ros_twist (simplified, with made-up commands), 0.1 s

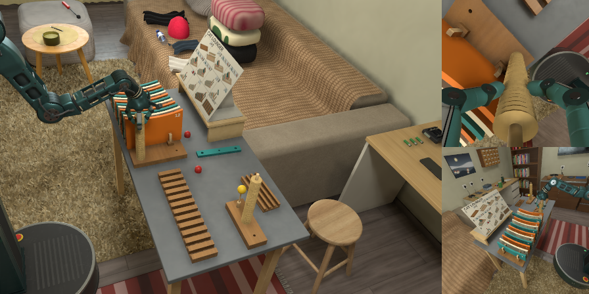R 528 53 988, 1 2 -100, -96 -28 -1, 32, tips 0 -24 152, 22 13 152, -21 12 151. Base. Camera 237 -1200 2014, 36 66 -66, 91 -39 11

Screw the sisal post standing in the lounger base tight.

twist: {linear: {x: 0.000, y: 0.000, z: 0.000}, angular: {x: 0.00, y: 0.00, z: 0.00}}
gripper: {position: 0.018}
thumb: {thumb_x: 0.000, thumb_y: -0.018, thumb_z: 0.008}
index: {index_x: 0.013, index_y: 0.004, index_z: 0.014}
middle: {middle_x: 0.000, middle_y: 0.000, middle_z: 0.000}
cmd_vel: {linear: {x: 0.000, y: 0.000}, angular: {z: 0.00}}
